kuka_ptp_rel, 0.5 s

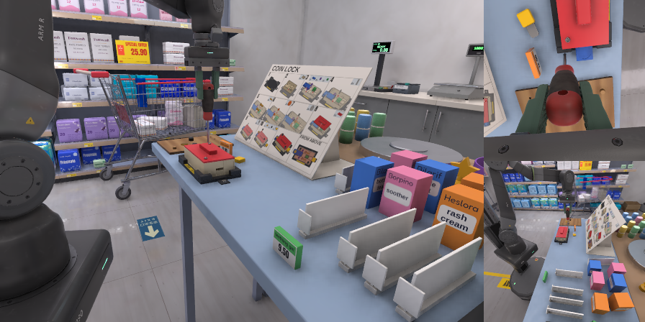R joints -54 24 75 0 81 -54, 391 348 182, 1 0 -100, -95 -32 0, 31. Torso joints 378. Base. Camera 370 -440 266, 14 93 -33, 99 -14 3

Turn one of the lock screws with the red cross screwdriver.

PTP_REL {A1 -0.26, A2 -1.14, A3 -4.75, A4 0.21, A5 5.71, A6 48.28}
GRIP(0.0)
